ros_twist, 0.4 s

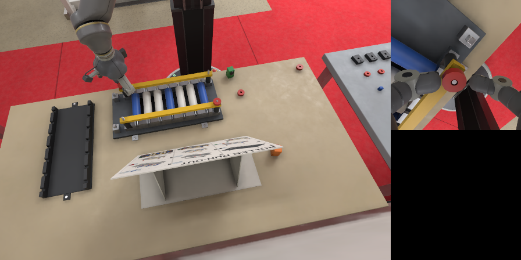R 436 -336 945, -8 -7 -99, -77 -63 11, 33, tips 0 -30 158, 30 101 173, 0 26 161, -30 100 173. Base. Camera 988 -84 1594, -44 2 -90, 11 99 -3

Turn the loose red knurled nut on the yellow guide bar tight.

twist: {linear: {x: 0.004, y: -0.002, z: -0.001}, angular: {x: -0.02, y: 0.01, z: 2.05}}
gripper: {position: 0.033}
thumb: {thumb_x: 0.000, thumb_y: 0.000, thumb_z: 0.000}
index: {index_x: 0.000, index_y: 0.027, index_z: -0.022}
middle: {middle_x: 0.000, middle_y: 0.002, middle_z: -0.002}
ring: {ring_x: 0.000, ring_y: 0.029, ring_z: -0.021}
cmd_vel: {linear: {x: 0.000, y: 0.000}, angular: {z: 0.000}}
